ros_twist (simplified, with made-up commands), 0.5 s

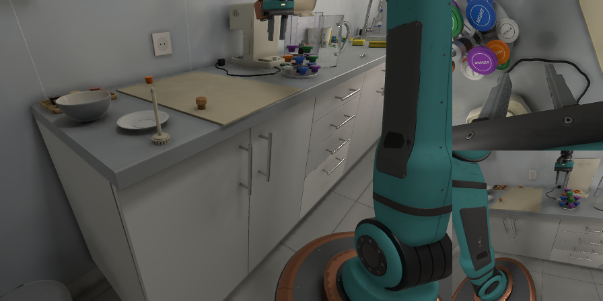R 609 -444 998, 2 -1 -100, 38 92 0, 44. Camera 109 511 1085, 55 -69 -47, -79 -61 -3

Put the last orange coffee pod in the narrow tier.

twist: {linear: {x: 0.163, y: 0.174, z: -0.031}, angular: {x: -0.06, y: -0.07, z: -0.49}}
gripper: {position: 0.044}
